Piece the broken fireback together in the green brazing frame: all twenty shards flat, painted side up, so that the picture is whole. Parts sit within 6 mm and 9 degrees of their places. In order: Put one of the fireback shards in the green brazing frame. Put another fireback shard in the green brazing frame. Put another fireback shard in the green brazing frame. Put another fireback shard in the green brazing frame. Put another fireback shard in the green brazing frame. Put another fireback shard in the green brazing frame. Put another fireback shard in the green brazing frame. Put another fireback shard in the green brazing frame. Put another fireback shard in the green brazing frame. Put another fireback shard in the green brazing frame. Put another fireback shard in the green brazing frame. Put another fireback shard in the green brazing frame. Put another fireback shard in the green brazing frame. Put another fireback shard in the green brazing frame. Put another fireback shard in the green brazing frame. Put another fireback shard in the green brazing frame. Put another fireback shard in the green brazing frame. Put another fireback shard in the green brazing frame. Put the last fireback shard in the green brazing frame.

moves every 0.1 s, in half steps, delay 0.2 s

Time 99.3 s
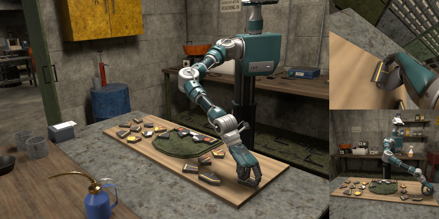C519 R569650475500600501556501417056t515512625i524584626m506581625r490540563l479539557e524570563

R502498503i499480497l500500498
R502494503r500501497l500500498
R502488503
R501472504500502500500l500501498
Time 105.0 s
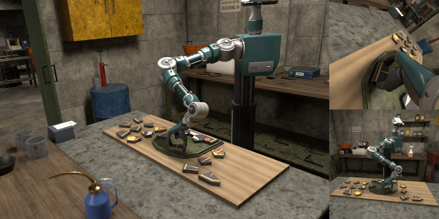C519 R506645542501600501414500551056t515512625i523583626m506581625r490542556l478542551e499561596

R501504502
R501500502
hold
hold
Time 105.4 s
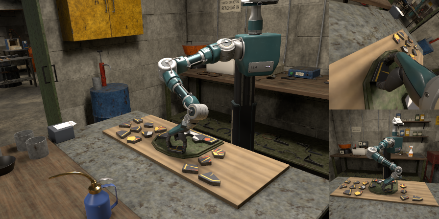C519 R505647541501600501414500551056t515512625i523583626m506581625r490542556l478542551e500562595

R501498502t500520497i499490499m500490498
Rt499500500i500499500m500499500
R501496502t500499500i500501500m500501500
Rt500499500i500502500m500502500
Rt501499500i500502500m500502500
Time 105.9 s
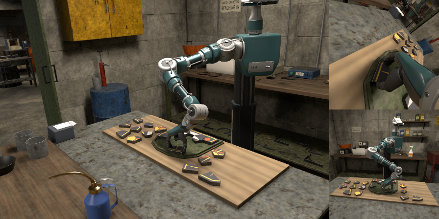C519 R505648541500600501414500551057t514510624i523584626m506581626r490542556l478542551e500562595

Rt501499500i500503500m500503500
Rt501491500i500508500m500508500r500500503l500499503
Rt501488500i500512500m500512500r500499504
Rt500488499i500511500m500513499r500497504l501498506
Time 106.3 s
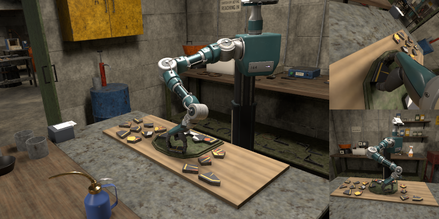C519 R505647541500600501414500551063t515508624i523587626m506585626r490542556l478542551e500562595

Rt500494500i500507500m500508500r500499505l500499504
Ri500501500l500500503
Rr500500504l500500502
R502496503r500500502
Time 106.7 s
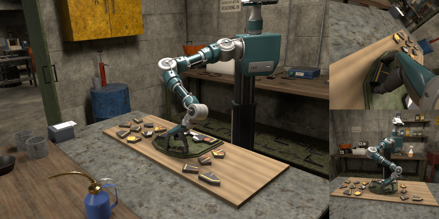C519 R505647541500600501414500551089t515495624i523600626m506598625r490540562l478540557e500562595

R502488503r500500502l501500501
R507472495500498500500r500500502l501500501
R512452482500494500500
R525446453500480500500e507490478
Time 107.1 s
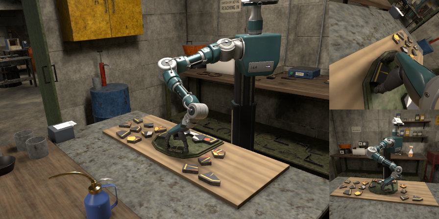C519 R505646541500600501414500551089t515495625i523599626m506599626r490540565l478540558e500562595

R543458415500460500500l500499501e520500452
R559478387500442500500
R565492378500434500500
R565496378497432500500
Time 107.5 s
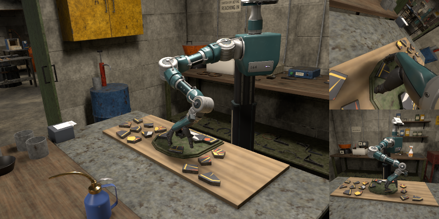C519 R511637529501600502406500534089t515495625i523599626m506599626r490540566l479539559e501560591

R564498379497432500500
R564500379497432500500e544506437
R562502380498434501500
R556508392498440501500
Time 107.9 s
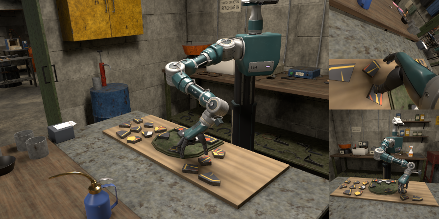C519 R523637504501600502401501488089t515495625i523599626m506599626r490540566l479539560e509564578

R546518413497450500500
R532526441497462500500
R517526468497474500500
R509520489497486500500
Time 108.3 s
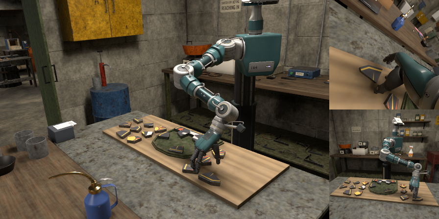C519 R533639484500600502412501452089t515495625i523599626m506599626r490540566l479539560e518566567

R503510498497494500500
hold
hold
R502498503500500500500
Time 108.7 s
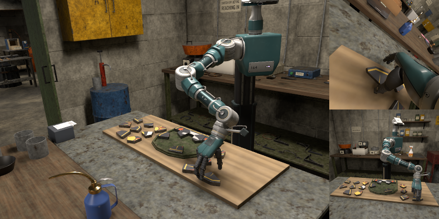C519 R535643480500600501417501444089t515495625i523599626m506599626r490540566l479539560e520568565

R502500503t500502500i500498500m500498500
R501510504t500507500i500493500m500493500
R502522506t500511500i500489500m500489500
R503530505t500510500i500490500m500489500
R502528503t500510500i500490500m501489500
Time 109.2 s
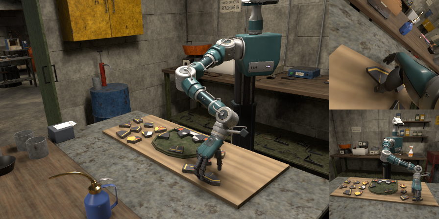C519 R535644481500600501417501444080t515500625i523594626m506594626r490540566l479539560e520568565

R501518502t500510500i500490500m501488500
Rt500509500i500490500m500488500
Rt500509500i500489500m500487500
Rt500509499i500488499m500499499
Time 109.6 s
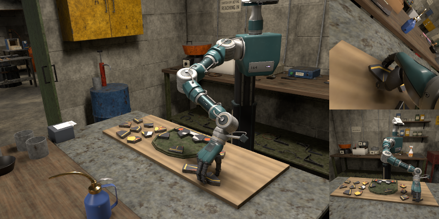C519 R535649481501600501417501444053t515512625i523581626m507580626r490540566l479539560e522571565

Rt500497500i500487500
Rt500506499i500496499m500494498r500500499
Rt501522496i499490498m499486497r500500497l500501498
Rt503538489i498487495m499481494l501500497
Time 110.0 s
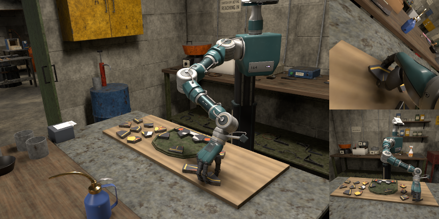C519 R535649481500600501417501444045t515515625i524573626m507577625r490540566l479539560e522571565

Rt504539488i498484495m499482494r500500497l501501497
Rt504539488i498482495m499480494r500500497l501501497
Rm499479493r500500497
Rt503538488r500500497l500500498
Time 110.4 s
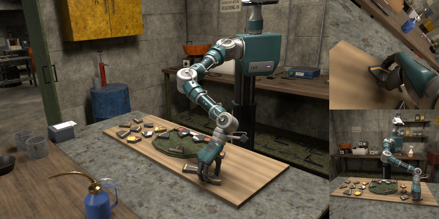C519 R535650481500600501417501444041t515516624i523571625m506574625r490540563l479539557e522571565

Rr500500497l500500498
R500496503
Rr500501497l500501498
hold
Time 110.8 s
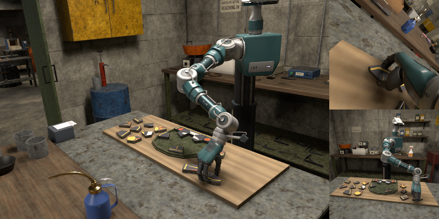C519 R535649481500600501417501444041t515516625i523571625m506574625r490540559l479540554e522571565

hold
R501490502r499501499l500501499
R502482503
R500460507499498498500e485478506
R498442518499494498500r500501499l500500499
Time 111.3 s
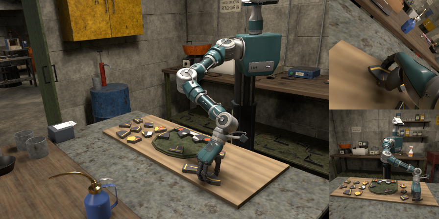C519 R535649481500600501417501444041t516516625i523571626m506574625r490541557l479541552e521571565

R487436551498476501500
R480448590498458501500
R472468616500446500500
R472484623500442500500
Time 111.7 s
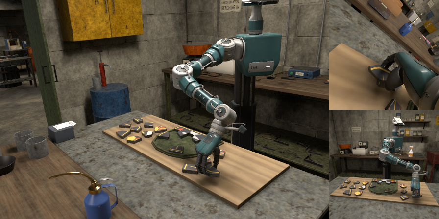C519 R534642483501600501419501441041t516516625i523571626m506574625r490542556l478542551e515565570

R473496625500440500500
R475498623500440500500
R475500623502442499500
R474502619502444499500
